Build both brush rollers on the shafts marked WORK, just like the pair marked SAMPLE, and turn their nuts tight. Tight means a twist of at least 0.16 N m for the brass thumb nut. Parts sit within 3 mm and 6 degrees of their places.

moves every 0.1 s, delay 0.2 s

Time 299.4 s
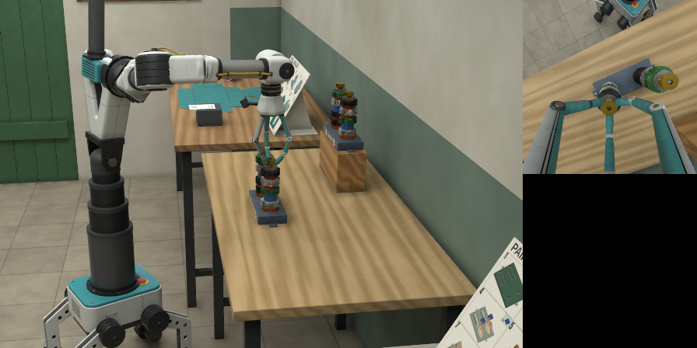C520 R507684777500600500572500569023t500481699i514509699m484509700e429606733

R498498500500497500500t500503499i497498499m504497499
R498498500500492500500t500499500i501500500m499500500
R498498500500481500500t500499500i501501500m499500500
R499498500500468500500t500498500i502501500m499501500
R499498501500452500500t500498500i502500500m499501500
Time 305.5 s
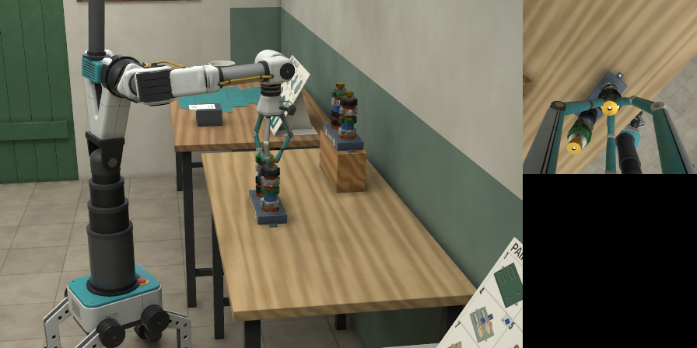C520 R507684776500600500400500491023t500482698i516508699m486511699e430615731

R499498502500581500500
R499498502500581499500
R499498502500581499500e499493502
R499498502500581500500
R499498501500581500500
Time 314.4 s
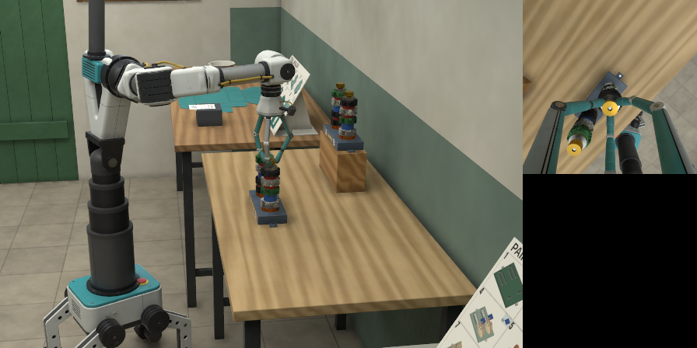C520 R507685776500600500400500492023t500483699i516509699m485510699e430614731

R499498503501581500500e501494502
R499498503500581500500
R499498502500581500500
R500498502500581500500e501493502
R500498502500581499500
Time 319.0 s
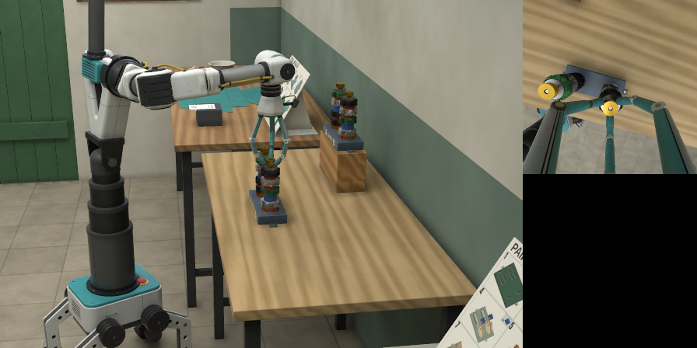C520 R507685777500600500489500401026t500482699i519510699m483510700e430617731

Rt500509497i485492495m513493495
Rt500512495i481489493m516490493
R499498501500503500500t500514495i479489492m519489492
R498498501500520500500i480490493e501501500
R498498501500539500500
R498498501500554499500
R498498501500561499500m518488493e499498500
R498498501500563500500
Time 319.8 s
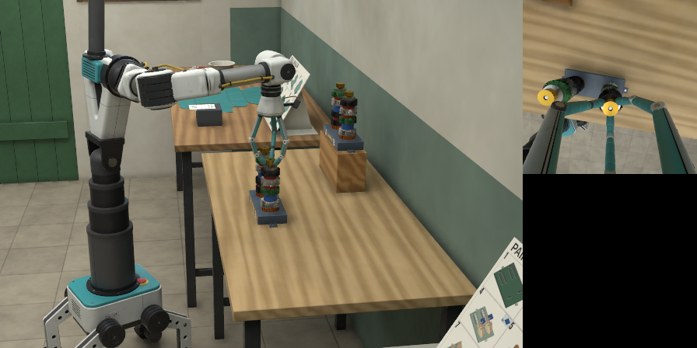C520 R507685777500600500466500406023t500484698i517508699m485510699e430617731

R498498501501564500500i477491492m519487492
R498498501501564500500t500516495i474489491m521486491
R498498501500563500500t500518494i472488489m524484490e500496501
R498498502500554500500t500520493i471487488m525484488
R498498502500544500500i471488488
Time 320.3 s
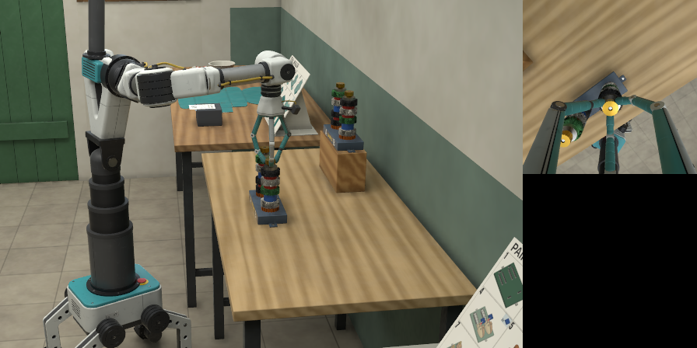C520 R507685777500600500407500463023t500483698i517508699m485509699e430615731

R498498502500536500500
R498498502500532500500
R498498502500531500500
R498498502500531500500e500499500
R498498502500530499500
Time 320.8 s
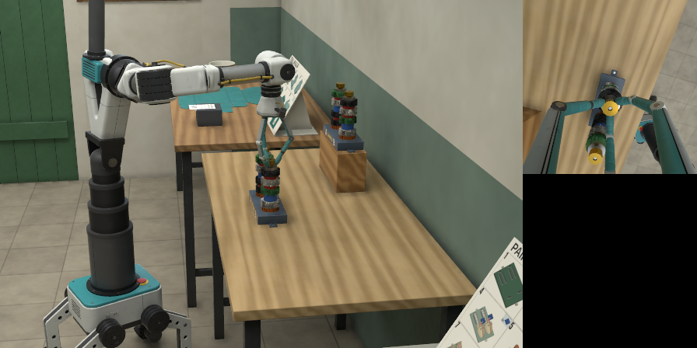C520 R507685776500600500402500520022t500483698i517508699m485509699e430614731

R498498502500530499500
R498498502500530500500
R498497502501530500500
R498498502501530500500i471489488m525484489e500500500
R498498502501530500500
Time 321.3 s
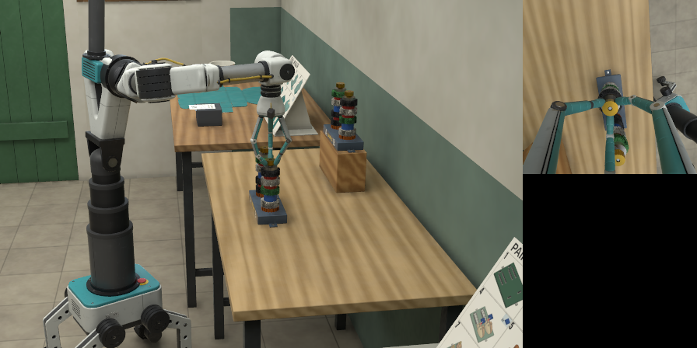C520 R507685776500600500420500561022t500483698i516508699m485509699e430613732

R498498503500530500500
R498498503500530500500
R498498503500530500500i469491488m524483489
R498498502500529500500
R498498502500525500500i468494488m522481489
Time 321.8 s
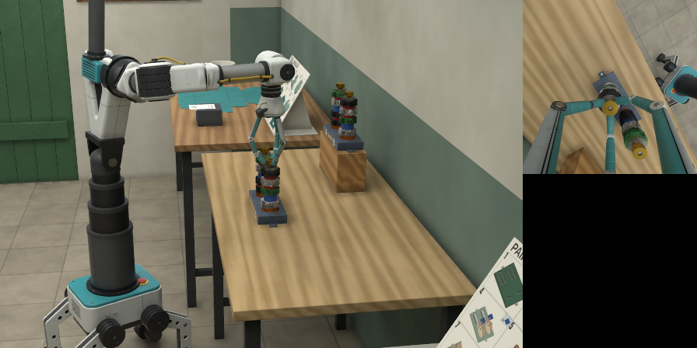C520 R507685776500600500447500585022t500483698i518506699m486510699e430612732

R498498502500519500500
R498498502500514499500i467495488m521479489
R498498502500511499500
R498498501500500500500i466497488m521478489
hold
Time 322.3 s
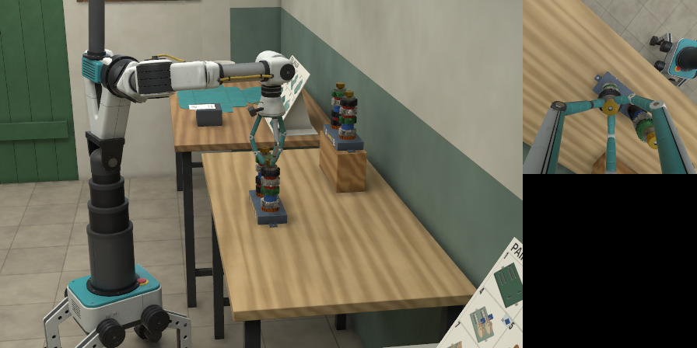C520 R507685776500600500474500596023t500483698i518505699m486511699e429610732

Ri466497488m520477489
hold
Rt501520493i472488488m520477489
Rt501519493i474488489m521481489
Rt500509497i487494496m509489496
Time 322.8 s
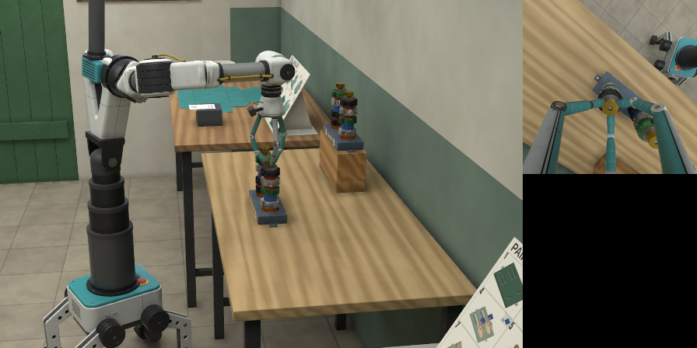C520 R507685776500600500472500596022t500483698i513512699m486510699e429610732

R498497500t500501500i500501500m500500501
Rt500499500i500501500m499501500
R498496500t500499500i501502500m499501500
R499493501t500498499m498500499
R499488501t500497500i502502500m498501500
R499477501t500491501i509503500m491503500
R499463500t500486501i514505500m487506500
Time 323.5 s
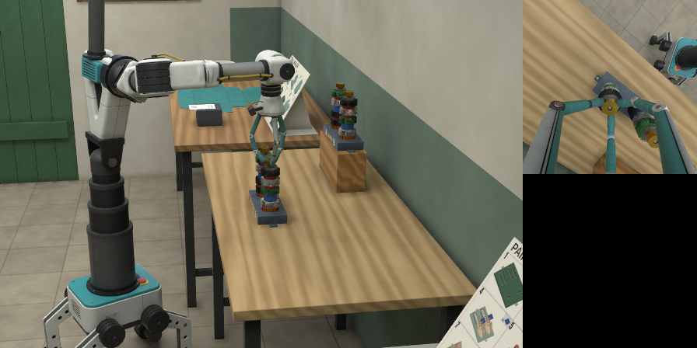C520 R507684776500600500472500596028t500480698i516514699m483512699e429610732

R498451500t500483500i517506500m484507500e502498501
R498446500t500488500e505499502
R498449501e505495503
R498456501e503486505
R498466501e500481506
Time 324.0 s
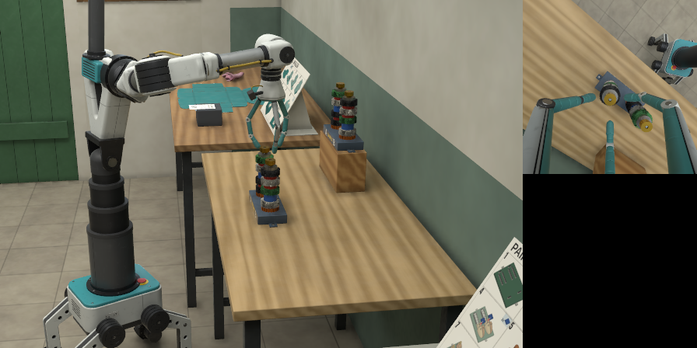C520 R507669776500600500472500596068t500459699i535521699m466520699e430609733

R498475501e498481506
R499484501e498486504
hold
R499496500
hold
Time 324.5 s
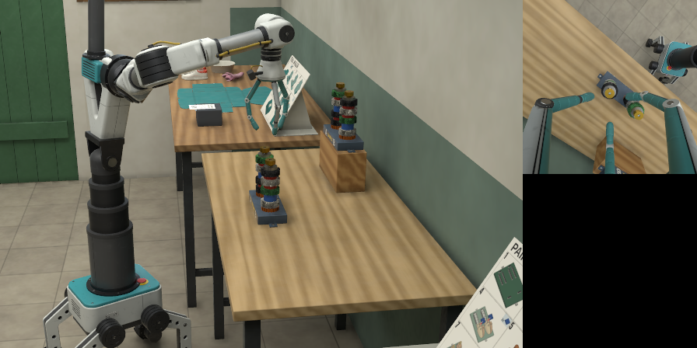C520 R507658777500600499472500596069t500459699i535521699m465520699e430602735

hold
hold
hold
hold
hold
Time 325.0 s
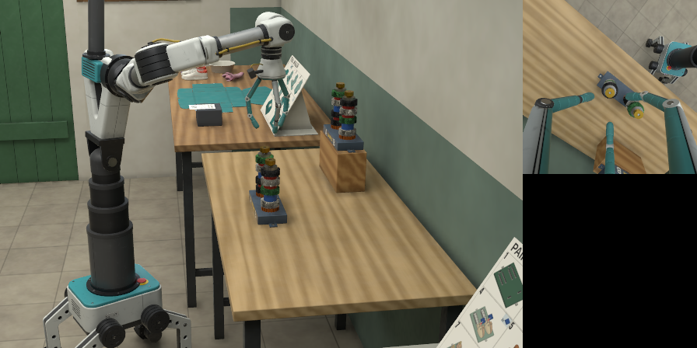C520 R507658776500600500472500596069t500459699i535521699m465520699e430602735

hold
hold
hold
hold
hold
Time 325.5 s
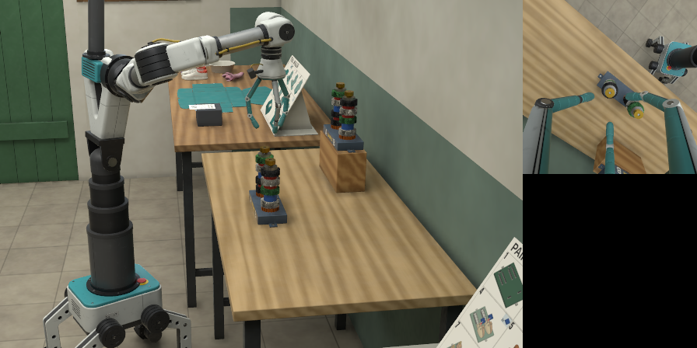C520 R507658776500600500472500596069t500459699i535521699m465520699e430602735

done
